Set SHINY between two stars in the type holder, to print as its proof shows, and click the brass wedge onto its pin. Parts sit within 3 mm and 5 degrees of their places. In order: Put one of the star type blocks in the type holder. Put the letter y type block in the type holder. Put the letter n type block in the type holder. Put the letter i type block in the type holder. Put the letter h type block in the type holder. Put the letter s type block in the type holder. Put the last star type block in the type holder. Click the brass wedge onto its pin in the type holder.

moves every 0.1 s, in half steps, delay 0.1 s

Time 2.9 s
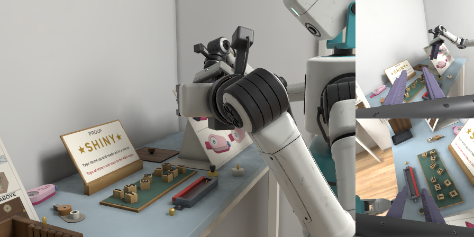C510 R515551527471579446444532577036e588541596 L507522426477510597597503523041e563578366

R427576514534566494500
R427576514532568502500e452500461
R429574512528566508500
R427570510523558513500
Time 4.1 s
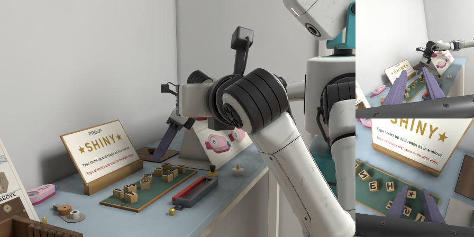C510 R482581533450586510520500598036e568541578 L507522426477510597597503523041e563578366

hold
R500512496
R500526492
R500534492
R500534494
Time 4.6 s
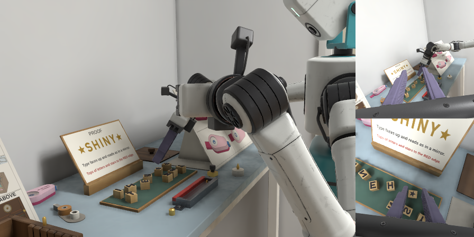C510 R482584532450586510520500598036e568543577 L507522426477510597597503523041e563578366

R500528498
R500522500
hold
hold
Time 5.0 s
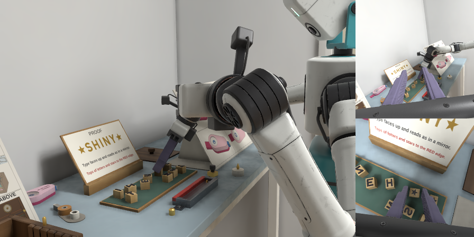C510 R482590532450586510520500598036e569546577 L507522426477510597597503523041e563578366

R500500500
hold
R500500500502500500464
hold
hold
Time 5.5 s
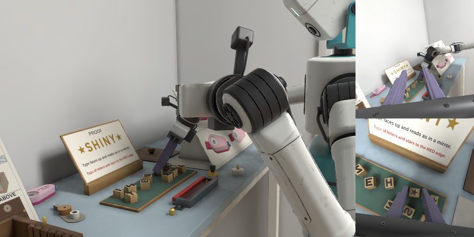C510 R482591532449586511520499598036e569546577 L507522426477510597597503523041e563578366

hold
hold
hold
R500498500
R500482500
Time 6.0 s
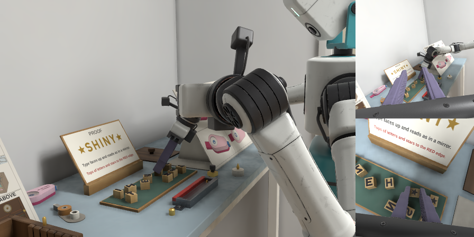C510 R482591532449586511520499598025e569546577 L507522426477510597597503523041e563578366

R502462496500498500500
R509448477500484496500
R517444453501466490500
R524462431501446486500
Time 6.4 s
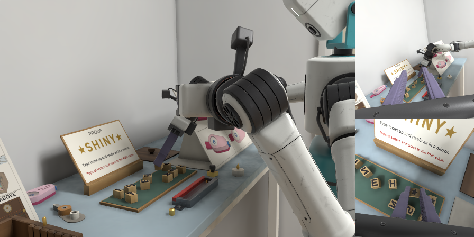C510 R483583530450586508515499599025e568542577 L507522426477510597597503523041e563578366

R533490416501432486500
R536502406499426490500
R536500404496424496500
R536502406494424500500
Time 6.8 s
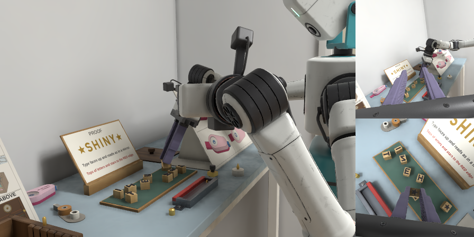C510 R490579512459590487467499595025e565539575 L507522426477510597597503523041e563578366

R538504406492426504500
R536506404492432508500
R535508408489442511500
R528514428492462508500
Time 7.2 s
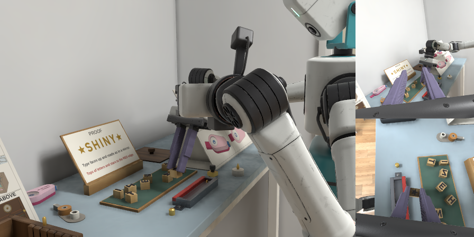C510 R497579491471588463423501563025e563542571 L507522426477510597597503523041e563578366

R519514451496482504500
R510510473
R505504490
R502502498500500500500
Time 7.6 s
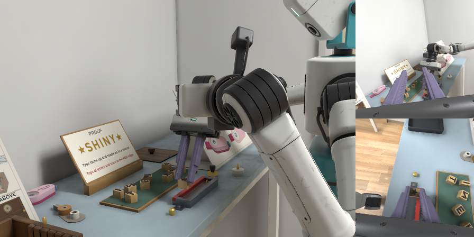C510 R502582479475586455412500548025e562546567 L507522426477510597597503523041e563578366

hold
hold
hold
R500512502
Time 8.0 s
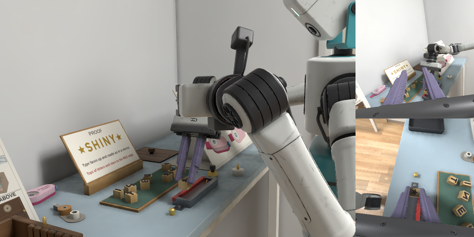C510 R502582479475586455412500548025e562546567 L507522426477510597597503523041e563578366

R500524502
R500526502
R500520502
R500516500
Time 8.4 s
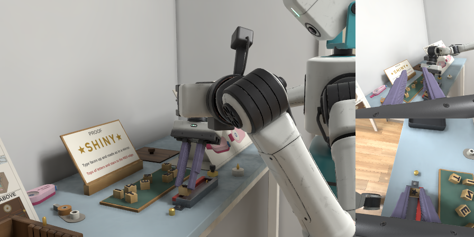C510 R502587479475586455412500548025e563548567 L507522426477510597597503523041e563578366

R500512500
R498510498
R498510498
R498506498
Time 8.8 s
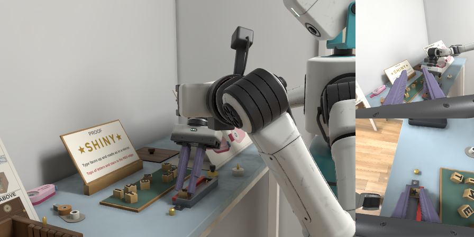C510 R502589479475586455412500548025e563549567 L507522426477510597597503523041e563578366

hold
hold
R500500500500500500515 L500500500500500500496
hold
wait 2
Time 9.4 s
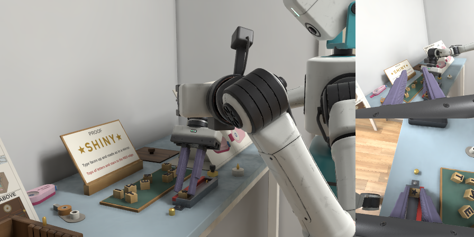C510 R502590479475586455412500548039e563550567 L507522426477510597597503523039e563578366

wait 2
R500492500
R500474500
R510452503
R525434511
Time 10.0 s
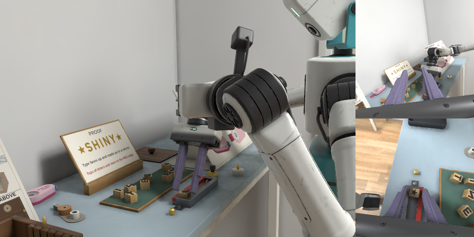C510 R502587479475586455412500548040e563548567 L507522426477510597597503523037e563578366

R549432527
R574448538
R590460543502500498500
R594464546
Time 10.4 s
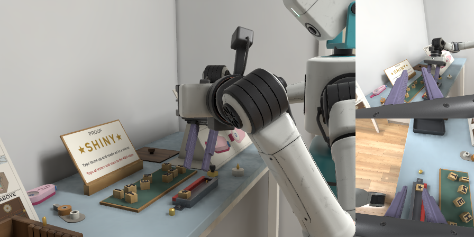C510 R512574484475585455412500548040e566543574 L507522426477510597597503523037e563578366

R595464548e543494553
R595464548
R595464546
R596464546
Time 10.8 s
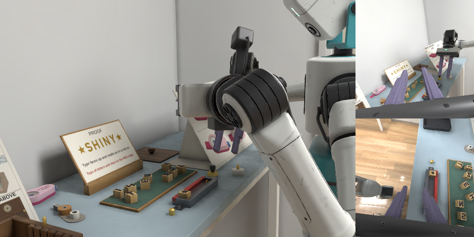C510 R533566494474586455413499549040e576541587 L507522426477510597597503523037e563578366

R594464546502498496500
R588466543
R574472536
R553480525
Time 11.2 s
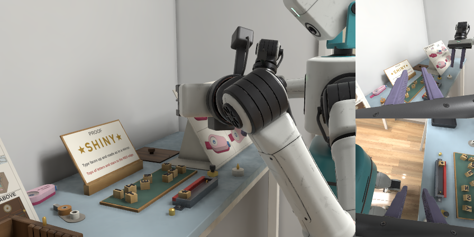C510 R553558504475586456412499548040e587537597 L507522426477510597597503523037e563578366

R531490514
hold
R502500502
R500500500
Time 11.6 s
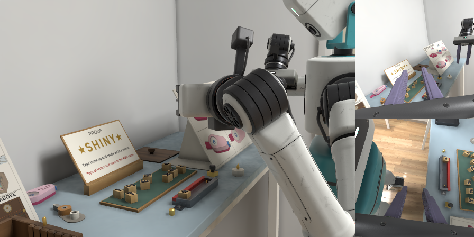C510 R561555508475586456412500548040e593535600 L507522426477510597597503523037e563578366

hold
hold
L498500502
L498500504502504504500
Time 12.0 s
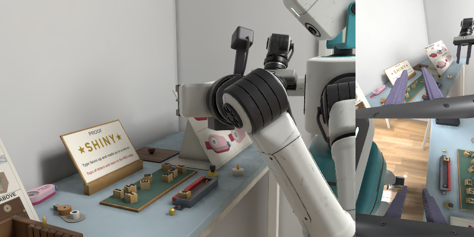C510 R561555508476587456412500548040e592535600 L507522426477510597597503523037e563578366

L496500508504506506500e487508511
L493500510504506508500e481510517
L491498514505508512500e477510519
L491496520505512514500e473510522
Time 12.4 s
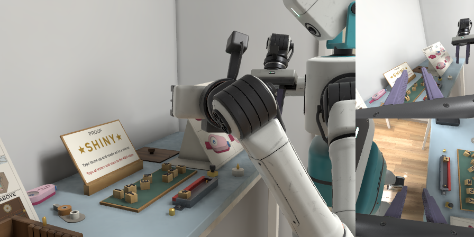C510 R561555508476587456412500548040e592535600 L506521428480507598598508519037e560580368

L489496525507514516500e466510528
L488496531507516518500e462512534
L486494539507518520500e456510537
L483492545509518521500e452508541
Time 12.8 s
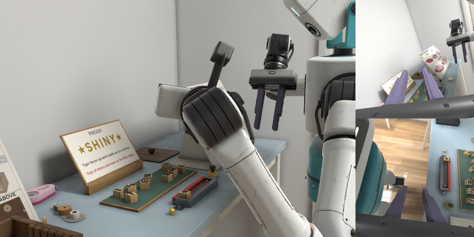C510 R561555508476587456412500548040e592535600 L504521434492500600598521508037e553582374

L481496555509520517500e449506545
L474504565506520508500e449504549
L470512574502518496500e451500551
L467518586499518488500e455498551
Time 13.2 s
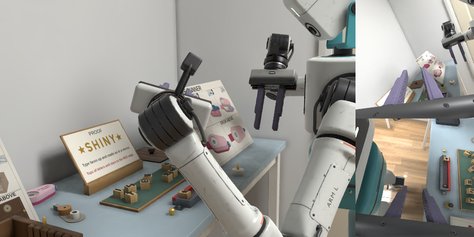C510 R561555508476587456412500548040e592535600 L499520447508494600595530494037e542583384

L470524598495520486500e455494553
L476528607491520483500e455490555
L485532615487520485500e455486557
L495534622483520487500
